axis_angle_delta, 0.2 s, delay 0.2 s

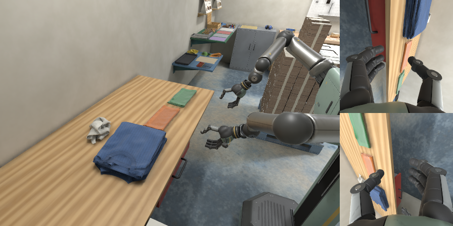R 576 -196 1002, 57 0 -82, -82 -1 -57, 57, tips 0 -38 145, 23 37 147, 0 37 147, -23 37 147. L 621 166 957, 86 -2 -52, 52 -1 86, 55, tips 0 36 145, 23 -36 146, 0 -36 146, -23 -35 147. Base. Camera 533 983 1635, 29 -78 -55, -93 -36 3

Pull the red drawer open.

right position: 0.0 -0.1 0.0; gripper: 5.8; thumb: 0.0 0.0 0.0; index: 0.0 0.0 0.0; middle: 0.0 0.0 0.0; ring: 0.0 0.0 0.0
left position: -0.5 2.4 -3.8; rotation: -0.08 -0.98 -0.15 4.6; gripper: 5.0; thumb: 0.0 -0.3 0.0; index: 0.0 0.3 0.0; middle: 0.0 0.3 0.0; ring: 0.0 0.2 0.0
